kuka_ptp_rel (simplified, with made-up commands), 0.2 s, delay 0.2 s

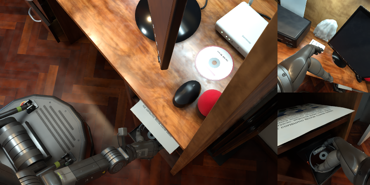R joints 1 15 -1 56 -2 -1 77, 442 -347 484, 52 41 -75, 63 -78 0, 85, tips 16 -4 125, 24 86 126, 6 106 124, -10 42 56, -22 42 50. L joints 51 54 -30 126 59 -72 107, 489 152 1039, 22 -82 -53, -87 -41 27, 96, tips 15 12 123, 21 -106 124, 4 -106 125, -13 -107 122, -28 -104 102. Torso joints 252. Camera 296 -531 1658, 17 28 -94, 78 -62 -4

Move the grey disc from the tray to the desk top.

R: PTP_REL {A1 -2.18, A2 0.44, A3 0.21, A4 3.32, A5 0.39, A6 -1.61, A7 0.19}
R: GRIP(69.9)
